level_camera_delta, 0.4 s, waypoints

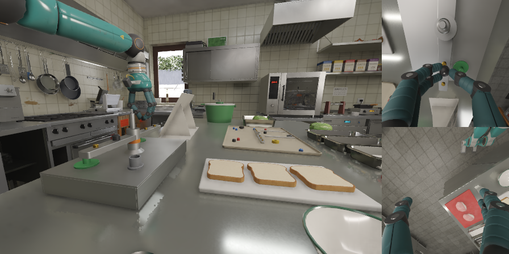R 519 -217 -219, 0 100 0, -71 0 71, 126, tips 0 -75 146, 12 74 147, -12 74 147. L -176 57 575, 6 100 8, -97 4 24, 11, tips 0 15 146, 12 -14 147, -12 -13 147. Base. Head 45 10. Camera 227, 0 17 98, 100 0 0

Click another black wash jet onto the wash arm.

R500500500500500500500 L500502500502499500489t500494497i500505498m500504498 B500500500
